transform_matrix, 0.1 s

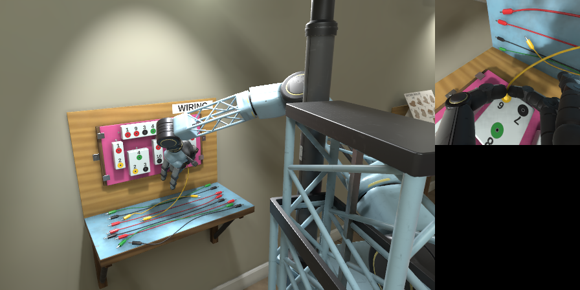R -306 831 899, 24 68 -69, -76 -31 -57, 0, tips 0 -13 157, 30 106 171, 0 10 159, -30 106 171. Base. Camera -377 -357 1342, 17 94 -29, 98 -18 -1
matrix: 0.601 -0.761 0.244 -0.306 -0.665 -0.307 0.681 0.831 -0.443 -0.572 -0.690 0.899; gripper: 0.000; thumb: 0.000 -0.013 0.157; index: 0.030 0.106 0.171; middle: 0.000 0.010 0.159; ring: -0.030 0.106 0.171
base: 0.000 0.000 0.000

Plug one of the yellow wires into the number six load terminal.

matrix: 0.601 -0.761 0.246 -0.312 -0.666 -0.307 0.680 0.838 -0.442 -0.572 -0.691 0.899; thumb: 0.000 0.001 0.148; index: 0.030 0.099 0.175; middle: 0.000 -0.014 0.143; ring: -0.030 0.099 0.175
